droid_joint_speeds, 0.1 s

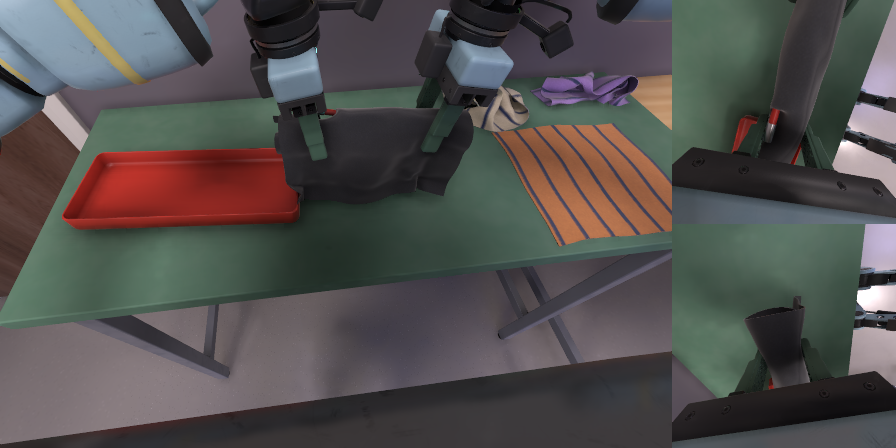R joints 147 40 -106 98 -66 79 -35, 530 -170 114, -1 17 -99, -100 0 1, 45. L joints 125 11 -77 82 93 -95 -17, 534 -21 114, 0 -16 -99, -100 -1 0, 44. Torso joints 313. Base. Head -7 56. Camera 214 -9 381, 55 -7 -83, -12 -99 0

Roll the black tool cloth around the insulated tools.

[0.00, 0.00, 0.00, 0.00, 0.00, 0.00, 0.00, 0.64, 0.00, 0.00, 0.00, 0.00, 0.00, 0.00, 0.00, 0.64, 0.000, 0.000, 0.000, 0.00, 0.00, 0.00]
